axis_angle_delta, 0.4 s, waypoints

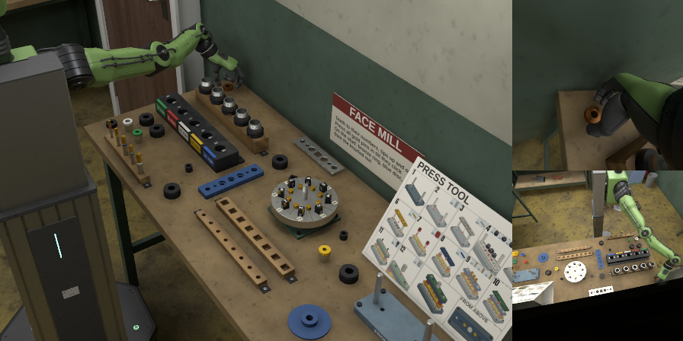R 354 -761 823, 0 0 -100, -57 -82 0, 52, tips 15 13 124, 24 81 125, 6 80 125, -10 40 66. Base. Camera -1534 107 2063, 70 -36 -62, -47 -89 -1

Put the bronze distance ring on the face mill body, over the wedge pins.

position: 0.0 0.0 -0.8; rotation: 0.03 -0.10 0.99 0.9; gripper: 5.2; thumb: 0.0 -0.1 -0.1; index: -0.1 0.0 -0.1; middle: 0.0 0.0 0.0; ring: 0.0 0.0 0.0
